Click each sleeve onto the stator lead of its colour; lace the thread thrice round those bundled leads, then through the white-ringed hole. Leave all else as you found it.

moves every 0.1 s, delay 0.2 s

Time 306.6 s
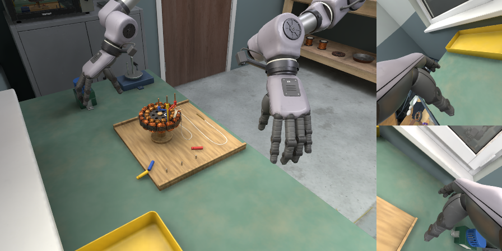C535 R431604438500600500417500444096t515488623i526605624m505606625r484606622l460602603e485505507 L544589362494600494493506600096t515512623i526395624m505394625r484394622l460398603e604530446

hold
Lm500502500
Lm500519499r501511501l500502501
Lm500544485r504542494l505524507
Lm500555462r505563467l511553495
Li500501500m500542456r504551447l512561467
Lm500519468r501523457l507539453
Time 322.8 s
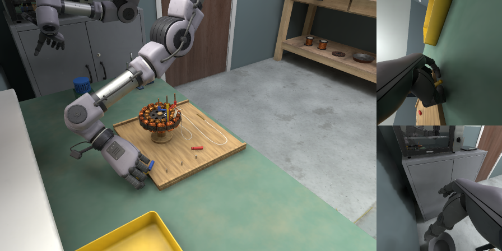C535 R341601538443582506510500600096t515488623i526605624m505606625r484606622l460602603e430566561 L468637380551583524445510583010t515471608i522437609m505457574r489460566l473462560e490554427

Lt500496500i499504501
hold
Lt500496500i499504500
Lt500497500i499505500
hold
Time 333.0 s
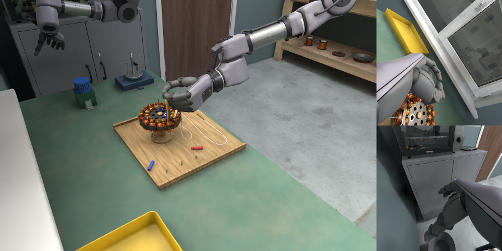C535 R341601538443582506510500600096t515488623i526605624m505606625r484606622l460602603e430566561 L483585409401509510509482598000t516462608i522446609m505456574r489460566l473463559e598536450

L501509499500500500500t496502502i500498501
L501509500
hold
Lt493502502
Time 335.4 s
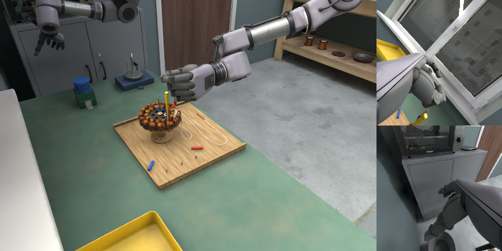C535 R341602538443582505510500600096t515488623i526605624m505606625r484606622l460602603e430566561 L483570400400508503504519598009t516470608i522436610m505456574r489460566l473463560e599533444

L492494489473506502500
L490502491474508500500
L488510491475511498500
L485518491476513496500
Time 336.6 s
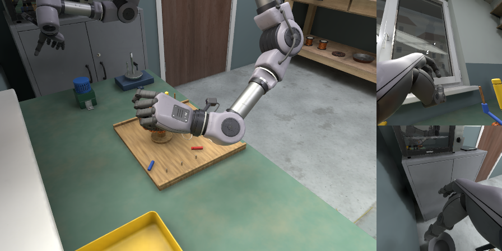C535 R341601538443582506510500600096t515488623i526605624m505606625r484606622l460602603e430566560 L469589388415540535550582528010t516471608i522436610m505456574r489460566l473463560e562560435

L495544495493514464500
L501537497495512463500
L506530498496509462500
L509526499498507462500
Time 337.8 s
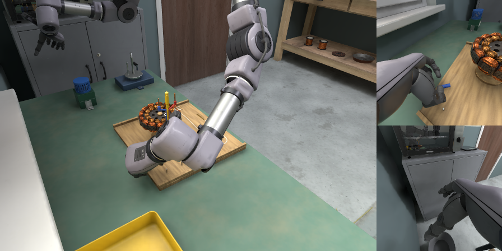C535 R341602538443582506510500600096t515488623i526605624m505606625r484606622l460602603e430566560 L473628386510589545599492493010t516471608i522436610m505456574r489460566l473463560e539557416

L501507500
L501514500
L500517500
L499515500
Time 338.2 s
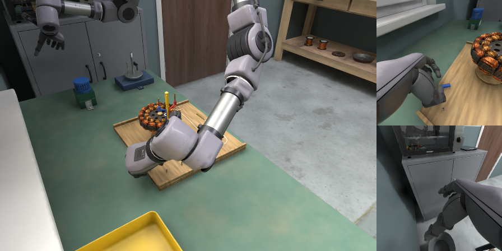C535 R341602538443582506510500600096t515488623i526605624m505606625r484606622l460602603e430566561 L473629386510589544599492493010t516471608i522436610m505456574r489460566l473463560e539557416

L500509500
hold
hold
Lt499497500i500501500
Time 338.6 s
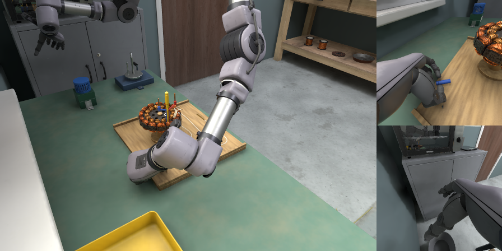C535 R341601538443582506510500600096t515488623i526605624m505606625r484606622l460602603e430566561 L473635386510589545599492493009t516471608i522436609m505456574r489460566l473463560e535558416

Lt499494500i500505500
hold
Lt499497501
L500502501t499499501i499504501
Li499504501
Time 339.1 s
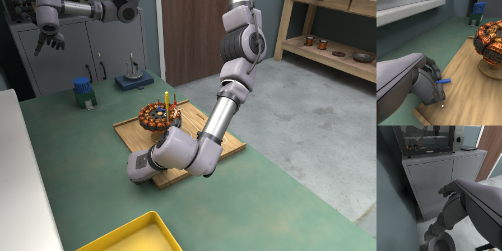C535 R341602538443582506510500600096t515488623i526605624m505606625r484606622l460602603e430566560 L473635386510589544599492493002t516465607i522441609m505456574r489460566l473463560e535558416

Lt499499501i499505500
Lt499497501i499505500
Lt499501500i500501499
Lt500498499i500502498m500500499r500500499l500500499
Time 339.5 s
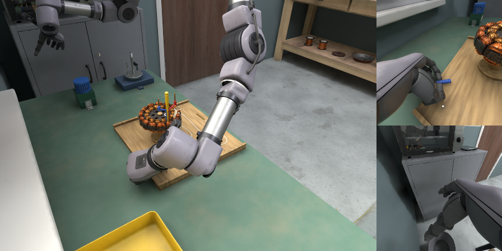C535 R341602538443582506510500600096t515488623i526605624m505606625r484606622l460602603e430566560 L473635386510589544599492493000t516465608i522445610m505456574r489460566l473463560e535558416

Lt500496498i500504497m500500497r500500497l500500497
Lt500494498i500505497
Lm500500497r500500497
Li500505498m500500497r500500497l500500498
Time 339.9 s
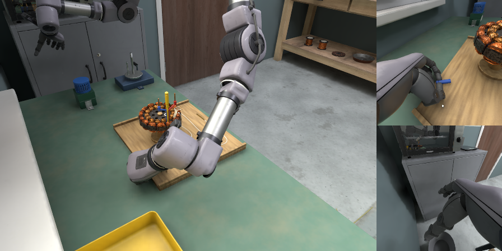C535 R341602538443582506510500600096t515488623i526605624m505606625r484606622l460602603e430566561 L473635386510589544599492493000t516465607i522446609m505456573r489460564l473463558e535558416

Lm500500497l500500498
Lm500500497r500500497l500500498
Lm500500497r500500497l500500498
hold
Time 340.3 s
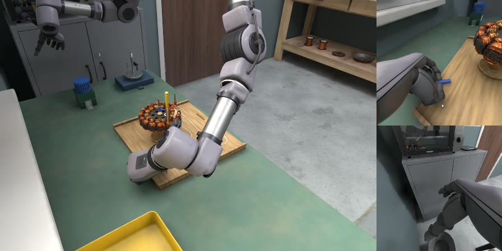C535 R341602538443582506510500600096t515488623i526605624m505606625r484606622l460602603e430566561 L473635386510589544599492493000t516465607i521446609m505456569r489460561l473463555e535558416

Lm500500497r500499497l500499498
L500499501
L500495501m500500497l500499498
L500489501t500494498i499506497m500499498r500499499
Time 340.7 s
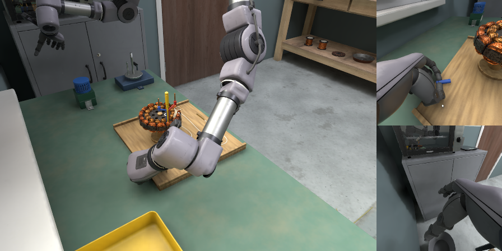C535 R341602538443582506510500600096t515488623i526605624m505606625r484606622l460602603e430566561 L473635386510589544599492493000t516465607i521446609m505456566r488459558l473462553e535558416

L500483500t501496499i500504499l500499499
L501478499t501497499i500502499m500499500r500499500l500499500
L500476500m500500502r500500502l500499501
L500484500m500501503
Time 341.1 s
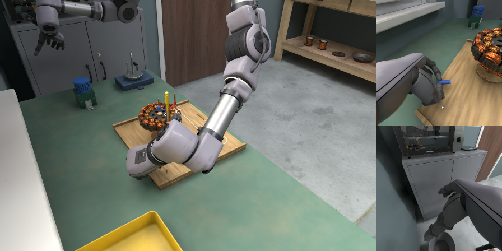C535 R341602538443582506510500600096t515488623i526605624m505606625r484606622l460602603e430566561 L473630386510589544599492493000t515465608i521447609m505455563r488458556l473461551e538557416

L500494500i500503499l500500501
Li500502499r500500501
Ll500501501
L500499500500501501500
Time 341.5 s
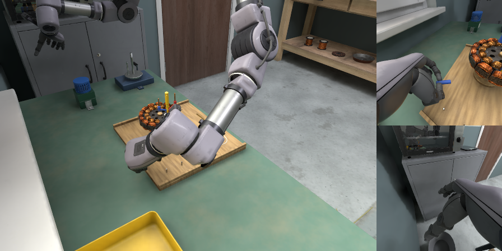C535 R341601538443582506510500600096t515488623i526605624m505606625r484606622l460602603e430566561 L473624386510589544599492493000t515465608i521446609m505456566r488458558l472460553e542556416

L500493501496506507500m500500501
L501486501492512514500
L504483504488517521500t501496499i500503499
L505480506485520525500i500504498m500500499
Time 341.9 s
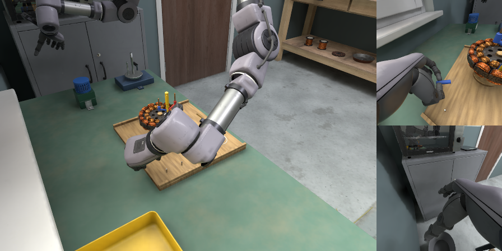C535 R341601538443582506510500600096t515488623i526605624m505606625r484606622l460602603e430566561 L473622386507591540599498487000t515465608i521446609m505456567r488458559l473461553e543556416

L506471511483521527500t501495498r500500499l500499499
L507459514482520528500t501494497i499505497m500499498r500500498
L508449518482518528500i500506497m500499498r500499498l500499498
L508444521482517528500t502493497m500499498
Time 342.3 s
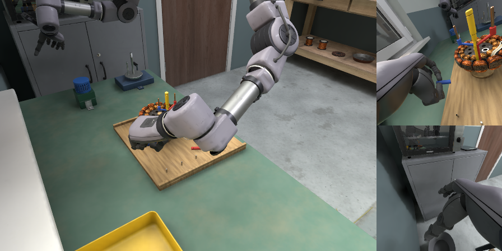C535 R341601538443582505510500600096t515488623i526605624m505606625r484606622l460602603e430566561 L474610389478596518584528454000t515464608i521446610m505456566r488458558l472460553e559552418

L509446524481516528500m500500498r500499499
L509454524482514528500i500507497
L508465522483512526500
L507474520484509524500
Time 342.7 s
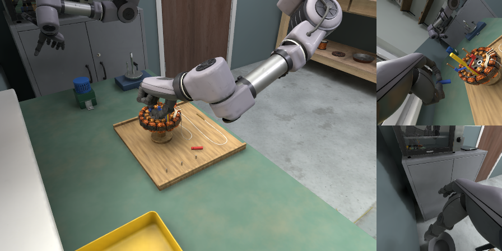C535 R341602538443582505510500600096t515488623i526605624m505606625r484606622l460602603e430566561 L476587398445583501557539428000t516464608i521446610m505455563r488457556l472460551e580536416

L506481518485507523500
L506487516485505523500
L506493514483504525500
L505500511481503527500i499506496
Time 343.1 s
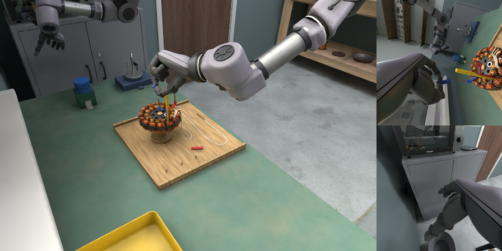C535 R341602538443582505510500600096t515488623i526605624m505606625r484606622l460602603e430566561 L478578405423564494538537415000t516464608i521446610m505455563r488457556l472460551e587524414

L503510507484501521500t501494497i499505497
L500516503489500514500
L499513501t501496498i500503498m500500501r500501501
L500505499499500502500m500500502r500501502l500500501
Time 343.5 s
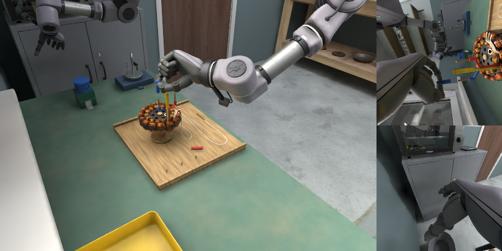C535 R341602538443582506510500600096t515488623i526605624m505606625r484606622l460602603e430566561 L479579408407533484525526407000t516464608i521446610m505455563r488457556l472460551e591531425

L501501499m500500503l500501502
Lr500501502
L500500500500500499500
L500500500500500495500
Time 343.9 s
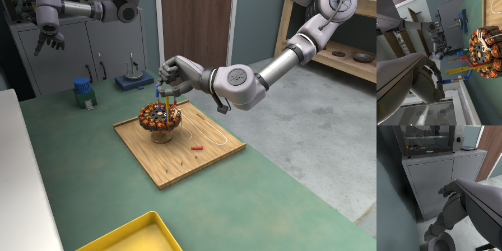C535 R341602538443582506510500600096t515488623i526605624m505606625r484606622l460602603e430566561 L479581408406529483524525406000t516464608i521446610m505455565r488458558l472461553e589537430

L501501499500500492500
L501503499500500494500
L500505500
L499506500
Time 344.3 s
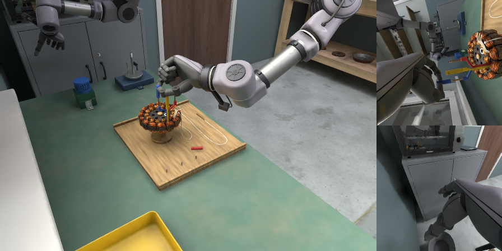C535 R341602538443582506510500600096t515488623i526605624m505606625r484606622l460602603e430566561 L479581408408536483526523406000t516464608i521446610m505455566r488459559l473461553e590534428

L500506500
L500506500
L500506500
L500506500
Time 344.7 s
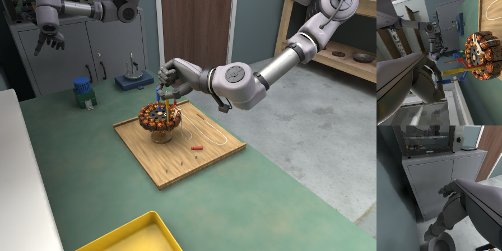C535 R341601538443582506510500600096t515488623i526605624m505606625r484606622l460602603e430566561 L479584408408536483526523406000t516464608i521446610m505455566r488459559l473461553e589536429

L500506500
L500506500
L500506500
hold
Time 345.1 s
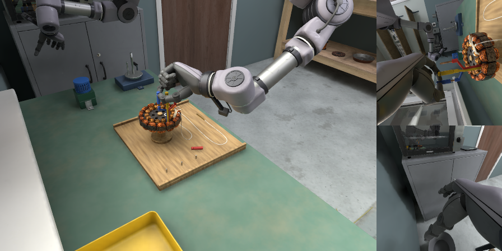C535 R341602538443582506510500600096t515488623i526605624m505606625r484606622l460602603e430566561 L479586408408536483526523406000t516464608i521446610m505455566r488459559l473461553e588539431

hold
hold
hold
Lt501497499i500502499
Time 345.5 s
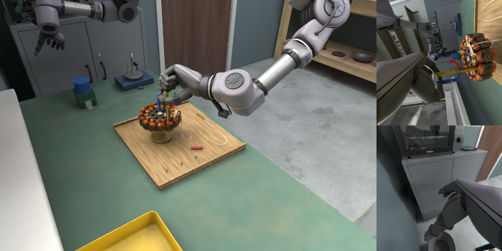C535 R341602538443582506510500600096t515488623i526605624m505606625r484606622l460602603e430566561 L479588408408536483526523406000t516464608i521446610m505455566r488459559l473461553e587541432

Lt500499500i500501500
Lt500501500i500499500
hold
Lt500502500i500499500
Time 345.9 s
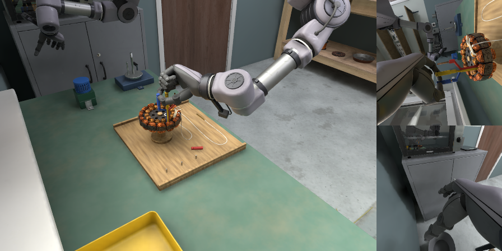C535 R341602538443582506510500600096t515488623i526605624m505606625r484606622l460602603e430566561 L479588408408537483526523406000t516464609i521446610m505455566r488459559l473461553e587540432

Li500498500
Lt500503500i501495500m500501502r500501502l500501502
Lt500503500i501494499m500501505r500501504l500501504
Lt500502500m500500506r500501505l500501504
